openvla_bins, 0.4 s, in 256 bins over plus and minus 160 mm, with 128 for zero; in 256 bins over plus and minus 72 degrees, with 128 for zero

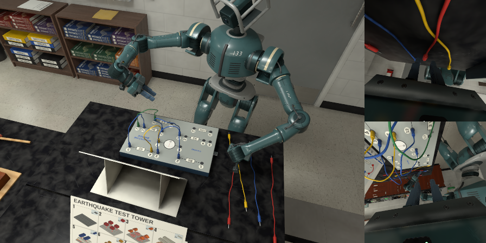R -145 -124 1214, 74 52 42, 11 -72 69, 26. L 315 152 1302, 35 3 94, -86 -38 33, 26. Base. Camera 1883, 2 -68 -73

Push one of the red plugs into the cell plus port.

128 128 128 128 128 128 59 135 131 146 128 128 127 59 128 128 128
